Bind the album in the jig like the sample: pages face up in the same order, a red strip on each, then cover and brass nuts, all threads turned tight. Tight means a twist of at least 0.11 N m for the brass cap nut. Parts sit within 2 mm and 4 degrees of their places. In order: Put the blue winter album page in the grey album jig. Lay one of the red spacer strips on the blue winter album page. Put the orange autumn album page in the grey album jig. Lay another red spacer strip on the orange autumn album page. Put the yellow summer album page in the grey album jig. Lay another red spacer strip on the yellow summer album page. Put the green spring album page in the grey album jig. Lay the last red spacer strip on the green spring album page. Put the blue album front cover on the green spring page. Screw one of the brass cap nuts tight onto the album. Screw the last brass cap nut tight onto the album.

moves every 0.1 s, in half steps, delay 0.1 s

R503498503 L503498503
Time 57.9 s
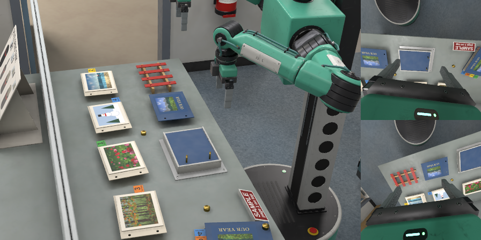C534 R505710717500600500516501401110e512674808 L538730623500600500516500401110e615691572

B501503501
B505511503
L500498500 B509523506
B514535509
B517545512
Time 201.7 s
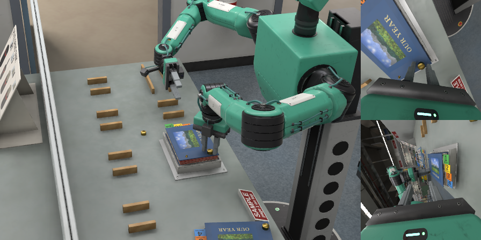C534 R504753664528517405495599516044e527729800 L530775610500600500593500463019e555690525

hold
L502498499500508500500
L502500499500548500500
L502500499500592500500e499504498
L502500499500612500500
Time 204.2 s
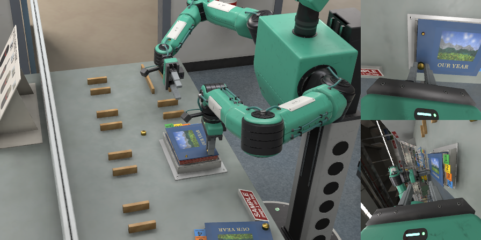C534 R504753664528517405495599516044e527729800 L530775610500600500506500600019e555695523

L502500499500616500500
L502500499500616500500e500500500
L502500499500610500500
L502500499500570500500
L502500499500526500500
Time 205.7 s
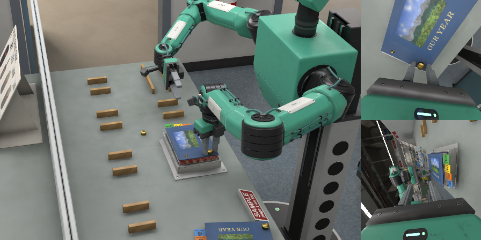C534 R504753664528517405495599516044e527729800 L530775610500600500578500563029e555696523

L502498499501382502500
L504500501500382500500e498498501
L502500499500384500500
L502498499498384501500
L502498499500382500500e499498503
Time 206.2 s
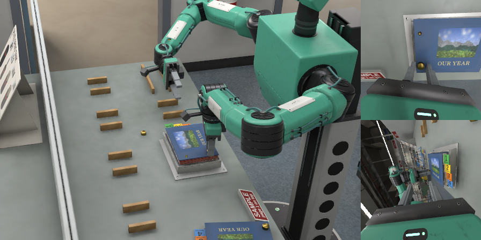C534 R504753664528517405495599516044e527729800 L530775610500600500472501596029e554695524

L502498499501382502500
L502498499501384502500e501494502
L504500499500384500500
L504498499500382500500
L502498499500382500500e499496503
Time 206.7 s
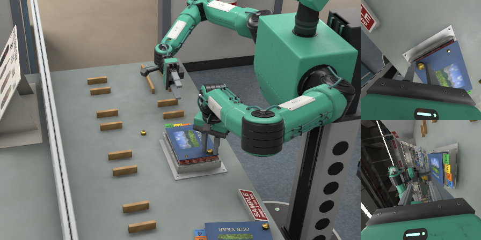C534 R504753664528517405495599516044e527729800 L530775610500600500402500521029e555694524

L502498499500384500500
L502498499500384500500
L502498499500382500500e499496503
L502500499501382502500
L504498499499382503500
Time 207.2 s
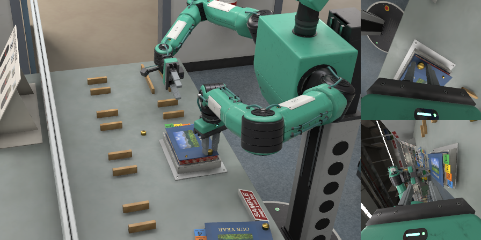C534 R504753664528517405495599516044e527729800 L530775610500600500435500424029e555692524

L504498499500382500500e499494504
L502498499500384500500
L502498499500384500500
L503500501501382502500e499500498
L502500499501382502500
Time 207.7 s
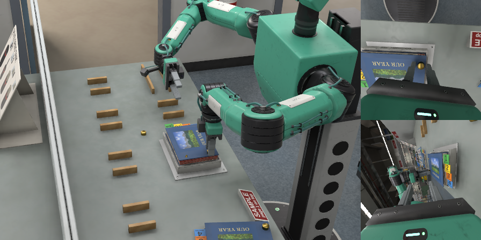C534 R504753664528517405495599516044e527729800 L530775610500600499525499403029e554691524

L504498499500384500500e501492502
L504498499500384500500
L502498499501390502471
L502498499501430502500
L502498499500474500500
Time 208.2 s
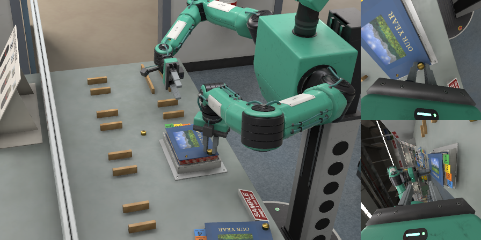C534 R504753664528517405495599516044e527729800 L530775610500600500596500473019e555690525

L502498499500496500500
L502498499500508500500
L502500499500550500500e499500498
L502500499500594500500
L502500499500614500500e499504498
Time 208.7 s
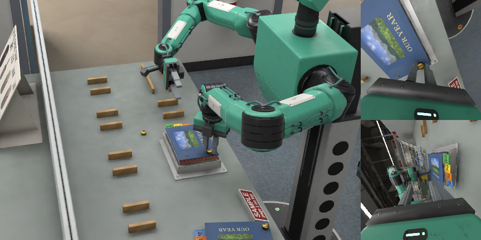C534 R504753664528517405495599516044e527729800 L530775610500600499588500452019e555690525

L502500499500618500500
L502500499500620500500e500504500
L502500499500620500500
L502500499499620498500
L502500499499620498500e497506499
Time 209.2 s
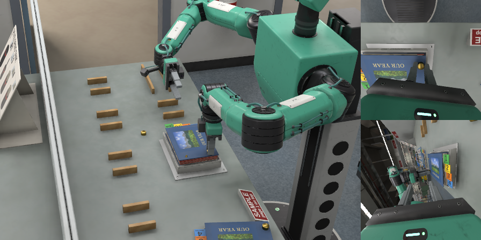C534 R504753664528517405495599516044e527729800 L530775610500600500499500400019e555691524

L502500499500620500500
L503500501500620500500e498502501
L503500501500620500500
L503500501500620500500e499506498
L503500501502620499500
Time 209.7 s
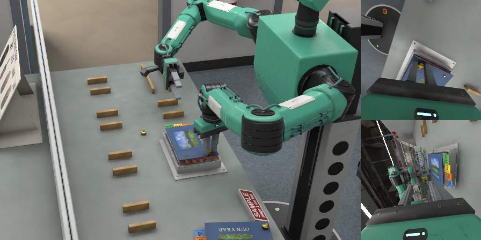C534 R504753664528517405495599516044e527729800 L530775610500600499406499466019e555693524

L503500501499620498500e498500501
L503500501499620498500
L503500501499620498500
L503500501502620499500e501506497
L502500499502622499500
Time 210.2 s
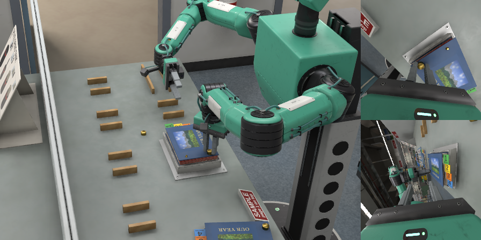C534 R504753664528517405495599516044e527729800 L530775610500600499426501567020e554694524

L502500499500622500500
L502500499500620500500e499506498
L502500499500620500500
L502498499500622500500e500502500
L502498499500622500500
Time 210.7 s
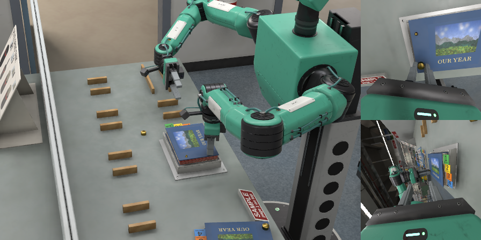C534 R504753664528517405495599516044e527729800 L530775610500600499515501599020e554695524

L502498499502616499500e502504499
L503498501502584499500
L503498501500548500500
L502498499500522500500
hold
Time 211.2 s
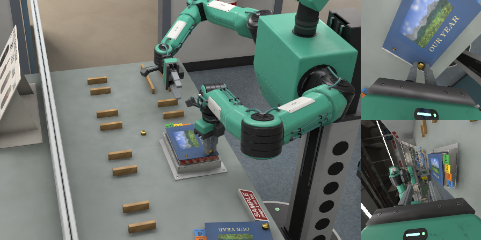C534 R504753664528517405495599516044e527729800 L530775610500600500579500561019e555695523

hold
hold
L504500499500512500500
L504500499500520500500
L502500499500516500500
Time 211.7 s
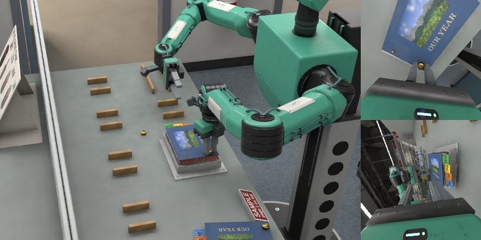C534 R504753664528517405495599516044e527729800 L530775610500600500583500555019e555695523

hold
hold
R497504497507496508492 L503498501500500500511
R489510493513492519500
R481516488522486533500 L502494499
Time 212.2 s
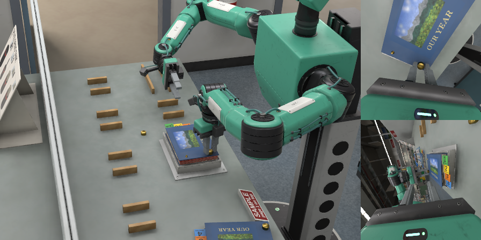C534 R503754664529521407491598519036e527728799 L530775610500600499585500553029e555696523

R473524482533480546500 L503490497
R461534480544472559500e427458443 L504482494501498502500
R452540479552466569500 L507474489500494500500
R444542479556458569500 L510468473500486500500e531480481
R440542481559452566500 L515466457500476500500e551478465
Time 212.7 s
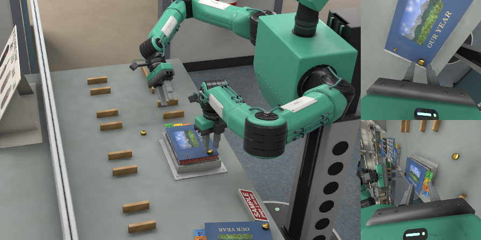C534 R492762659527566430441569541036e512720788 L530771609500600499583500555030e556694522

R441540483561446559500 L521466433500462500500
R443536484563442552500 L528468416500450500500
R449538486557446542500e440452377 L531472402501442502500
R458540489548454534500 L533472395500440500500
R471540495534466524500 L536472396500438500500
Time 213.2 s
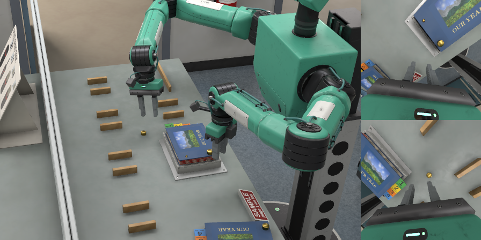C534 R476774655507599489402509520036e490705752 L537762585500600500549500587030e586693506

R480538498522478515500 L534472397498438501500e628522461
R490534501512490509500 L532472398497438499500e622524472
R499526503 L530472403499440498500e610528483
R503516501500500500500 L527476414500448500500
R503508501 L522480429498456501500
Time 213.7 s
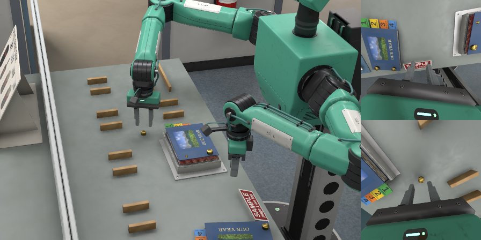C534 R473781654500600500401500511036e487706745 L545755558500600501496499600030e618700499

L516486448497470499500
L510490467497480499500
L504494486
hold
L501496502500500500500
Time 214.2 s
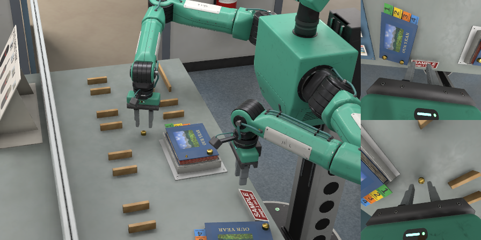C534 R473782654500600500401500511036e487707744 L547753550500600500480500598030e626704499

hold
L503498503
hold
hold
L501498502
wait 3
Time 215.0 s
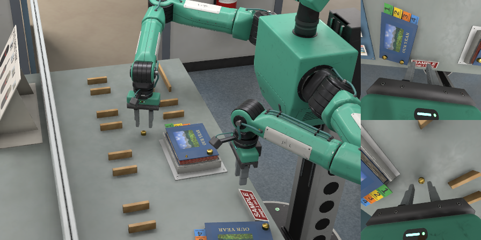C534 R473782654500600500401500511036e487707744 L547753550500600500480500598030e626704499

R500506500
R498514501
R499522498
R499526496
R499526498
R501522502
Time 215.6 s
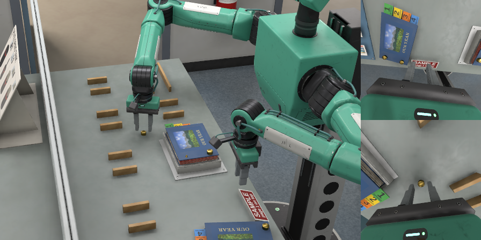C534 R472787653500600500401500511036e487710743 L547753550500600500480500598030e626704499

R501514502
R501508502
hold
hold
R501500502500500500464
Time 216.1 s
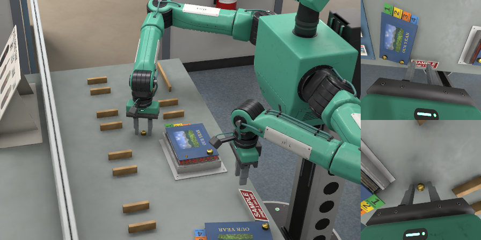C534 R472790653500600500401500511036e487711742 L547753550500600500480500598030e626704499

hold
hold
hold
hold
hold
R503490503500488500500
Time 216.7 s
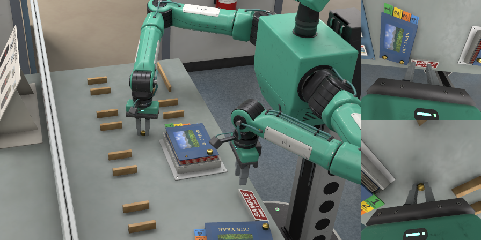C534 R472790653500600500401500511019e487711742 L547753550500600500480500598030e626704499

R503480503500474500500
R501464502498456501500
R501452502498438501500e502472499
R506438498498418501500e502470499
R511432490501404502500e501474496
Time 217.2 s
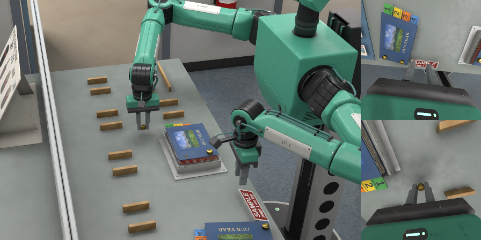C534 R472782653500600500404500473019e487707743 L547753550500600500480500598030e626704499

R519440476501396502500e497476480
R530452460500392500500e493480462
R545466440500392500500e490488446
R555478426498392501500e488496430
R562488417500392500500e489502413
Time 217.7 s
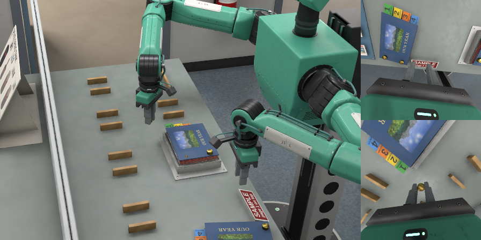C534 R482769640500600500477500403019e485701732 L547753550500600500480500598030e626704499

R564488412500392500500e492500410
R566490411498394501500
R565490414498394501500
R565490414498394501500
R561492415498398501500
